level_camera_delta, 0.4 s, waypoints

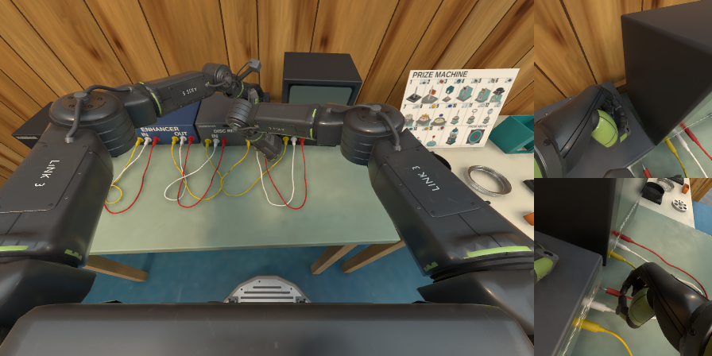R -4 489 473, -22 93 31, 97 25 -5, 0, tips 17 36 107, 20 52 108, 6 45 64, -10 43 57, -22 41 52. L -5 401 594, 51 86 -7, -15 1 -99, 0, tips 18 -39 105, 20 -50 107, 6 -45 63, -10 -43 56, -22 -41 51. Base. Head 0 54. Camera 1326, 0 81 59, 100 0 0

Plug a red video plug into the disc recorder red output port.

R500502508500500500500t502505498i501496498m500499501r500500500l500500501 L500516498498500501500t501491497i502507497m500500500r500501500l501500502 B501500500 E499500
